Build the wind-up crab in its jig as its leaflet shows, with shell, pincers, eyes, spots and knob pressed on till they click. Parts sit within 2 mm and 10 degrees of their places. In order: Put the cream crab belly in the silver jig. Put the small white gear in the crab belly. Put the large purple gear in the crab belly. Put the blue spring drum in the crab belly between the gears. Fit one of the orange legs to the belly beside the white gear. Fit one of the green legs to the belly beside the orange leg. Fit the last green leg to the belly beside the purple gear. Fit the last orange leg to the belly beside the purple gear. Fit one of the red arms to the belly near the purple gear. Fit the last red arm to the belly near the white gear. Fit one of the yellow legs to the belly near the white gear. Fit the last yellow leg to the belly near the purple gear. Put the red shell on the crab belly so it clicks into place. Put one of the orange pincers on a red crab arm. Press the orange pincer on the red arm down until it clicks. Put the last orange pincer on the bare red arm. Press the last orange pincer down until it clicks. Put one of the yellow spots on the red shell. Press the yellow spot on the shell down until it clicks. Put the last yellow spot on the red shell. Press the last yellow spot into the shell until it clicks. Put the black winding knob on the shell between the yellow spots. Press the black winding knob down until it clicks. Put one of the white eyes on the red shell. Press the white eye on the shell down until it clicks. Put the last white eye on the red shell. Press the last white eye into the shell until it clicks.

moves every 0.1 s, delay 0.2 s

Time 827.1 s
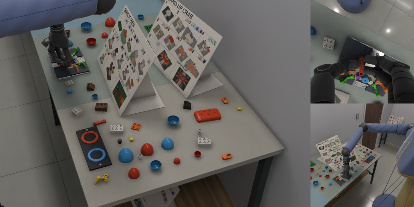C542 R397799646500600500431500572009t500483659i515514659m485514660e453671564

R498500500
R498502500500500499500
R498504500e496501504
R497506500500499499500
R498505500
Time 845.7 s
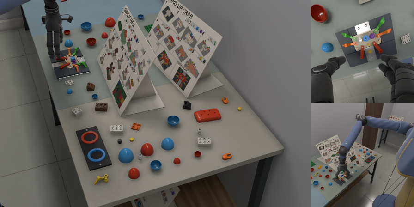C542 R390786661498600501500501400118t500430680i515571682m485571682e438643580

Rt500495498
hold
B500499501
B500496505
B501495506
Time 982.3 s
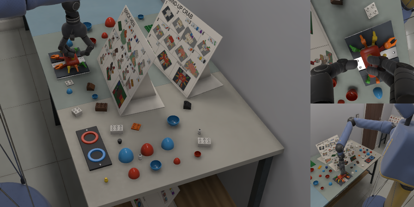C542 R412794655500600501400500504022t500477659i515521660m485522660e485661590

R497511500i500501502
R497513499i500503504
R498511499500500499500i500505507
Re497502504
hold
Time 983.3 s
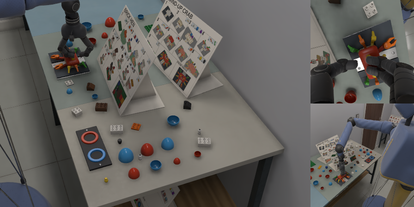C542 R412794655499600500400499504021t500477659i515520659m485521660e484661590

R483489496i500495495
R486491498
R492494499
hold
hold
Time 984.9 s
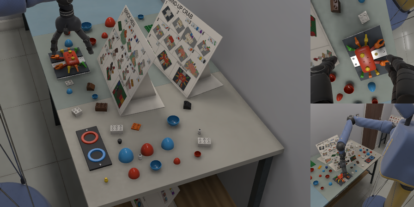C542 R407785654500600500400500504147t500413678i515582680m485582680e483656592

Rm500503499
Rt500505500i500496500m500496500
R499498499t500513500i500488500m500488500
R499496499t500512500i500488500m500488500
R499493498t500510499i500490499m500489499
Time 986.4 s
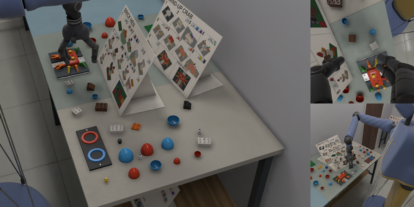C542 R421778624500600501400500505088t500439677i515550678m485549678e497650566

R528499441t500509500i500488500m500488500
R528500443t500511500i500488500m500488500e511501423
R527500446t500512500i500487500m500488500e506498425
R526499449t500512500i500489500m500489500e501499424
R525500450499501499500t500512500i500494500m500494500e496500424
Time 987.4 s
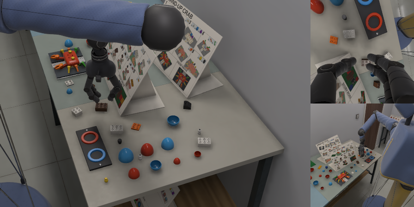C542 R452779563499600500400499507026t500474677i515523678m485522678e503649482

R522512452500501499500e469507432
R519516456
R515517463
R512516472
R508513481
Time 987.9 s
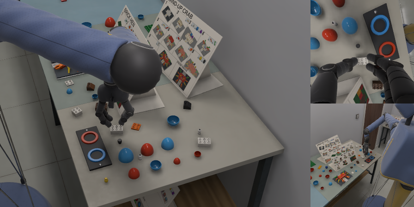C542 R466788535500600501400500508023t500476677i515522678m485522678e486654441

R504510489
R501506495
R499503498
hold
R499499500
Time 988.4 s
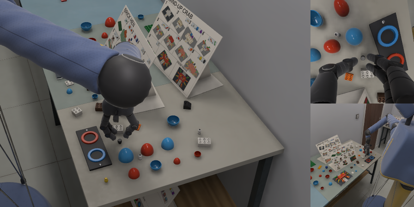C542 R469793529500600500400500508023t500476677i515522678m485522678e482655435

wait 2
R498501500
R497504499
R497507498
R497510498
R497512499
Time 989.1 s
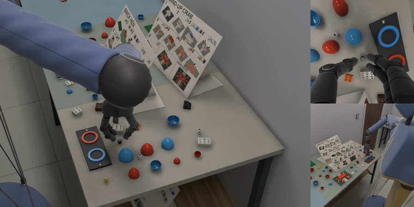C542 R469795529500600500400500508023t500476676i515522678m485522678e483656436

R497511499e499506501
R498507500e498506498
R499503500e497505498
R499500501
hold
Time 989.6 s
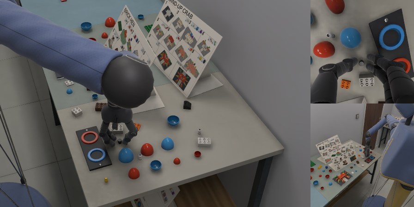C542 R468801528500600500400500508023t500476676i515522678m485522678e484658437

R499499500500500500500
hold
hold
hold
R499498499t500505500i500495500m500496500
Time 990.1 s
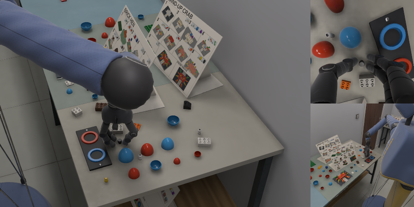C542 R468802528500600500400500508023t500476676i515522678m485522678e484658437

hold
Rt500505500i500494500m500495500
Rt500505500i500495500m500495500
Rt500501500i500499500m500500501
Rt500503499i500497499m500498499
hold
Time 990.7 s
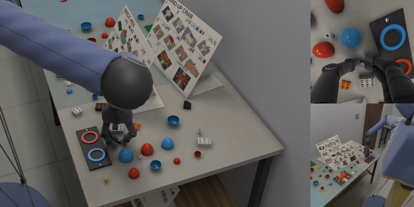C542 R468801528500600500400500508011t500482677i515515678m485517678e483658437

Rt500503499m500497499
hold
hold
hold
Ri500499500
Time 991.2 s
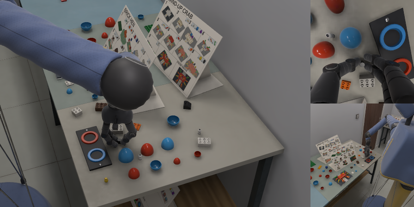C542 R468801528500600500400500508008t500484676i515513678m485516678e483658437

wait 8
R499497500
R498495500
R498490501
R497484503
R494477508
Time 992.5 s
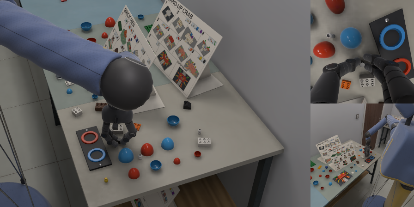C542 R468801528500600500400500508008t500484676i515512677m485516678e483658437

R491471515
R486469525
R481470536
R476475546e529497550
R473480551e532496562
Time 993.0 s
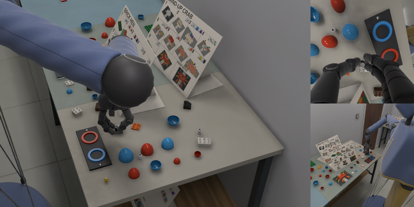C542 R463786537500600501400500508008t500484676i515512677m485516678e488657444

R474486553e530498568
R473490552500499501500e524498570
R473493552
R475495551
R474496553501500500500e512502567
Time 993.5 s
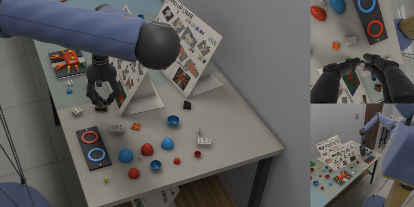C542 R451779562500600500400500507007t500484676i515512677m485516678e501655476

R472496555e507501570
R472496556501499501500e502502568
R470496557502499502500e498503563
R470497555e495504561
R470495555502500501500e491503560
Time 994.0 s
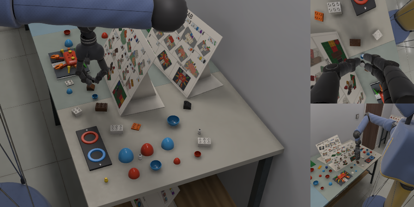C542 R437777593499600501400499506007t500484676i515512677m485516678e507656519

R470498555e488503559
R470502555500499500500e484505562
R472505555e480508560
R473508554500499499500e478510556
R475510550500499499500e475497556
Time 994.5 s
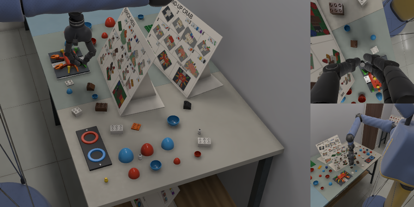C542 R421777624497600502400497506007t500484676i515512677m485516678e500657557

R478512544500500499500e475488551
R483512536
R487513527
R491512518
R495510511
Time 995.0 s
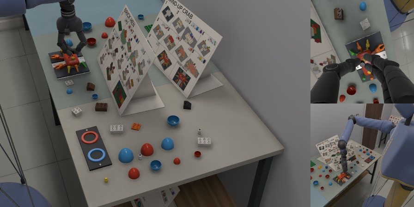C542 R409783650499600500400499505007t500484676i515512677m485516678e486657587

R497506506
R497503502
hold
R499499500
hold
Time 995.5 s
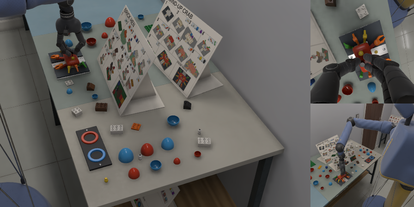C542 R406789656499600501400499505007t500484676i515512677m485516678e483661592

R499499500
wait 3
R498500500500499499500
R498502500
R498504500500499500500
R499504499
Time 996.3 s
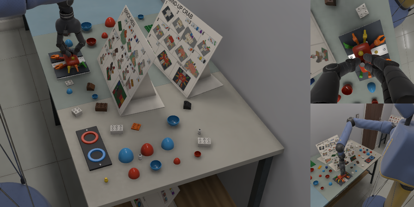C542 R406789656499600501400499504007t500484676i515512677m485516678e483661593

R499503499500499500500
hold
hold
hold
hold
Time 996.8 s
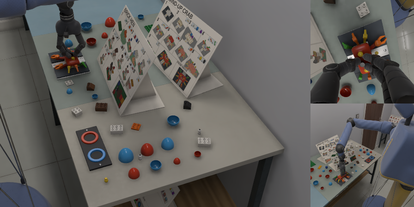C542 R406791656499600501400499503007t500484676i515512677m485516678e482663592

Rt500501500m500498500
Rt500501500m500499500
Rt500498500i500502500m500501500
Rt500497500i500503500m500503500
Rt500496500i500504500m500504500
Rt500498500m500503500
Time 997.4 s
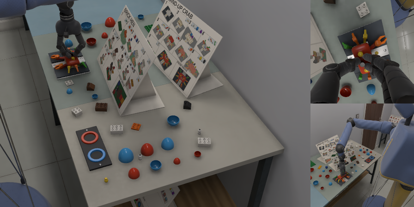C542 R406791656499600501400499503009t500483676i515512677m485517678e482663592

Ri500503501m500501500
Ri500503501
Ri500503501
R498496500i500504501
R498493500
R499490500i500504500
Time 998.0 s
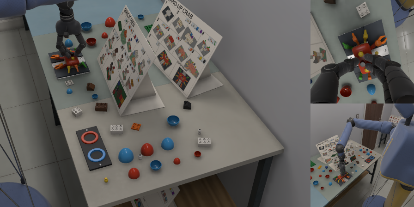C542 R406791656499600501400499503014t500480676i515515677m485520678e482663592

R499490500499500499500t500499500i500502500
R499492500
R498495501t500499500
hold
hold
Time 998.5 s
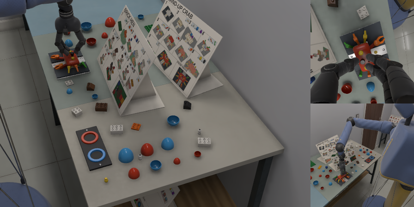C542 R406787656500600500400500502017t500480676i515519678m485520678e482660593

hold
R496498501
R492498502e496497506
R488499504e494498509
R486499505e492504510
R489500504e494505507
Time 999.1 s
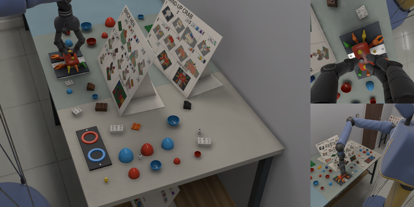C542 R404786657500600500400500502018t500479676i515519678m485520678e481659595

R493500502
R496500500
R498500500
R499502500
R499504500
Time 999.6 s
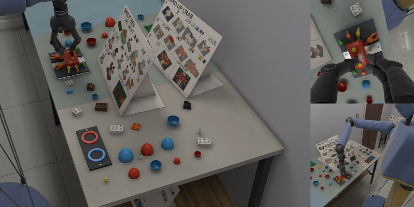C542 R400787659500600500400500503018t500479676i515519678m485520678e479660598

R499506500t500499501
R499508500
R499510500t500497502
R499512499
R500512499t500495503
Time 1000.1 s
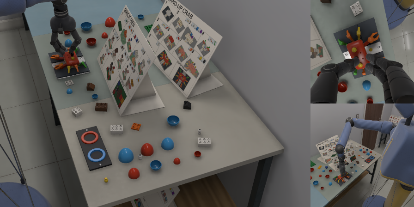C542 R401788659501600500400501503016t500481675i515519678m485520678e478661599

R500511499
R498511498t500492504
R496511497t500491505
R495511498t500490505
R495511500t500489506
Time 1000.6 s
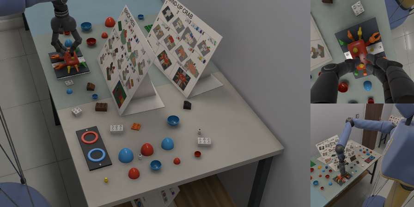C542 R401788659502600500400502503013t500484674i515519678m485520678e478661599

R497511501
R499512501t500490505
Rt500489505
R499509499
R496495499t500487506
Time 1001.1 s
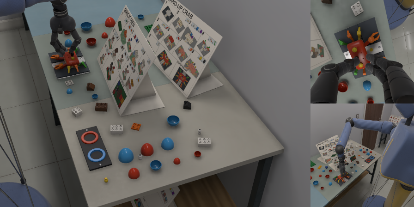C542 R401788659502600500400502503016t500482675i515519678m485520678e477661600

R496481499
R503481496t500496501e508488490
R510489494t500506497e510491487
R511496493t500508496e510498486
R511497495t500506497e508499488
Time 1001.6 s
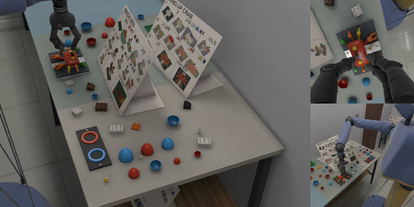C542 R401783659501600500400501503027t500470681i515519678m485520678e479657598

R506499497e504498494
Re502502497
Rt500501500
R499498501
hold
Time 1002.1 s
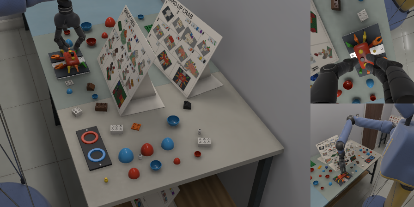C542 R406782656500600500400500502019t500478677i515519678m485520678e483656593

hold
R499498500t500499500i500502500m500501500
R499496499
R500494498
R501493496
R505493490500499500500
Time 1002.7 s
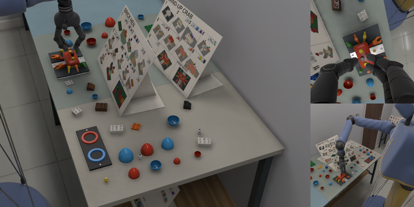C542 R406781656500600500400500502020t500478677i515521678m485521678e483655593

R509494482500497500500
R514496471500494500500
R520498462499490501500e521494463
R525500455499484502500
R528500449499479502500
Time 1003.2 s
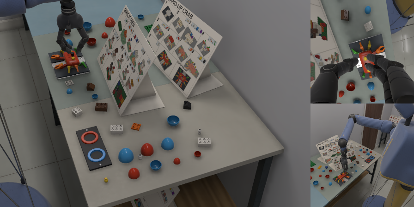C542 R412778646500600500400500495021t500478677i515521678m485521678e488653584

R530500445499474502500e525494438
R531499444498471503500e521492437
R531499443497470503500
R530499444497470502500e515494436
R530499444497469502500e511491438
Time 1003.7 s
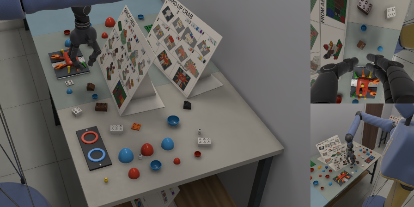C542 R429778616495600498413495451021t500478677i515521678m485521678e501649553

R531498444497469502500e507492438
R532497443497469502500e504494435
R532496444497469501500e501493437
R532497444497470500500e498494438
R532497445497470500500e495495436
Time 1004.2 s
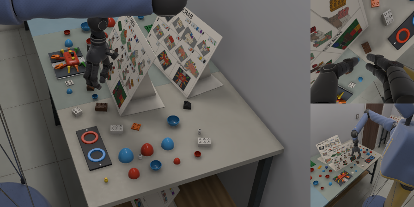C542 R449778581495599490462489408021t500478677i515521678m485521678e507644510

R532498445497469500500e491500436
R532499445497470499500e488501436
R532502445496470498500
R532505445496469497500
R530508446495471497500
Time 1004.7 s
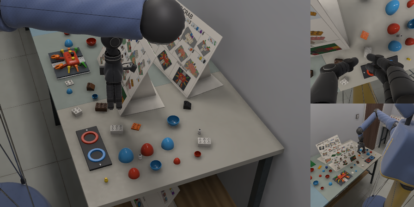C542 R465777552501599486513486402021t500478677i515521678m485521678e503643481

R529509448495474497500
R526512453496479498500
R523514457497484498500
R518514466498489498500
R514513474499494498500e480513468
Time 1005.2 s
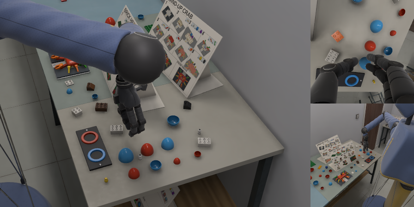C542 R483785522512598483559479422021t500478677i515521678m485521678e488650443

R509511483500497498500e484512477
R505508490e490507487
R502504496
R500502499
hold
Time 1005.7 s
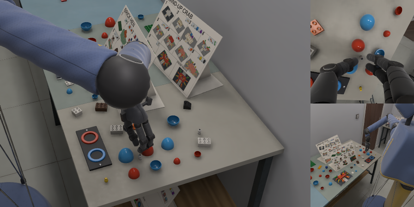C542 R488791513514597483563478426021t500478677i515521678m485521678e482654434

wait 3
R499498500
hold
hold
R499500500
R500502499
R501505498500499500500
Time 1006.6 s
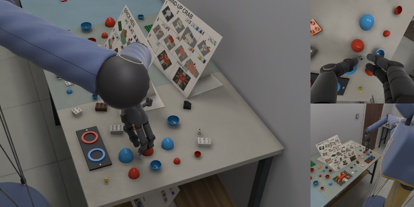C542 R488791513515597483563478426021t500478677i515521678m485521678e481655434

R502508497
R501510497500499500500
R500511498
R499510500e500504500
R498508501e500505500
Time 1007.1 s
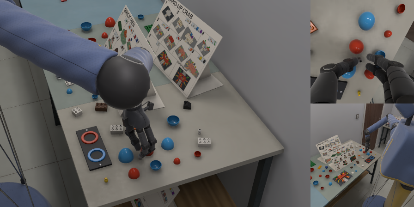C542 R490796511515597483564477427021t500478677i515521678m485521678e482655435

R498506500
R499503500
hold
hold
hold
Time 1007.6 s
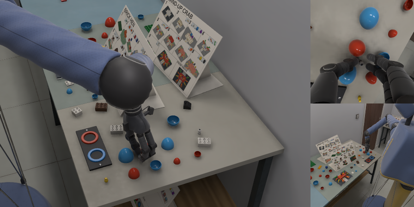C542 R490800511515597483564477427021t500478677i515521678m485521678e483657436

Rt500505500i500496500m500494500
hold
Rt500505500i500496501m500494500
Rt500504500i500496501m500496500
Rt500501500i500499500m500499500
Rt500503499i500498499m500497499
